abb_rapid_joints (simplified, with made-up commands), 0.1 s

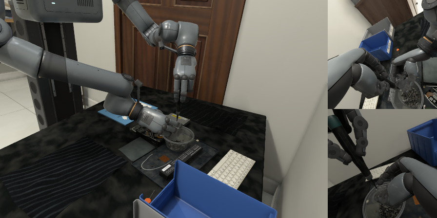R joints 40 30 -75 82 151 32 -17, 576 65 603, 30 81 -50, 94 -35 1, 8, tips 16 30 124, 25 64 125, 6 44 75, -13 40 66. L joints 26 33 -36 103 49 -65 -12, 573 74 709, 4 1 -100, -55 83 -1, 8, tips 16 -34 123, 25 -58 124, 6 -59 124, -14 -43 56. Torso joints 526. Base. Camera 883 -468 960, -50 74 -44, 81 59 7
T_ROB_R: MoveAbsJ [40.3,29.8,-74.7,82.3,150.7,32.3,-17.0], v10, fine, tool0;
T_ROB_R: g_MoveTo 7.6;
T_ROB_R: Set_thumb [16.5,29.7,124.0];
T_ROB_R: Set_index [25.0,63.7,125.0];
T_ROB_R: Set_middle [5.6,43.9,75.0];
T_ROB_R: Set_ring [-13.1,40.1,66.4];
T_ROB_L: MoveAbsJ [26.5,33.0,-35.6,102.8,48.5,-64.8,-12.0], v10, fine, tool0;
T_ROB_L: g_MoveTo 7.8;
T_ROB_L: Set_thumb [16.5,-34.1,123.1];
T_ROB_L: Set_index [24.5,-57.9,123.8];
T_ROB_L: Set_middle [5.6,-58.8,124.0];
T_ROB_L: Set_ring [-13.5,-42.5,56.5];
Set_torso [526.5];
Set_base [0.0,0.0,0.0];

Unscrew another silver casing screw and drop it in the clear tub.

T_ROB_R: g_MoveTo 8.8;
T_ROB_R: Set_thumb [16.5,29.3,124.2];
T_ROB_R: Set_index [24.9,64.1,125.0];
T_ROB_R: Set_middle [5.6,43.9,75.3];
T_ROB_R: Set_ring [-13.2,40.2,66.4];
T_ROB_L: MoveAbsJ [25.8,32.5,-36.3,101.3,48.0,-63.0,-13.0], v80, fine, tool0;
T_ROB_L: g_MoveTo 0.0;
T_ROB_L: Set_thumb [21.0,-69.1,106.2];
T_ROB_L: Set_index [23.5,-38.6,114.9];
T_ROB_L: Set_middle [5.6,-39.6,113.3];
T_ROB_L: Set_ring [-13.4,-42.4,56.6];
Set_base [0.0,0.2,0.0];
